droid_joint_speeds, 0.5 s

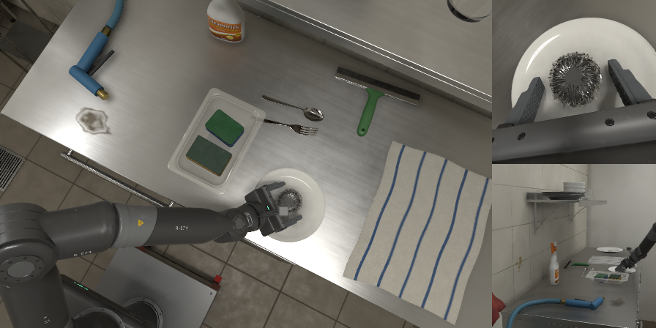R joints -21 35 -57 119 -52 -17 -103, 614 -306 29, 60 -47 -65, -62 -79 0, 88. Camera 452 -262 1014, 20 10 -97, 45 -89 0

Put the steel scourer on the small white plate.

[0.09, -0.29, 0.17, -0.01, -0.29, 0.27, 0.10, 0.00]
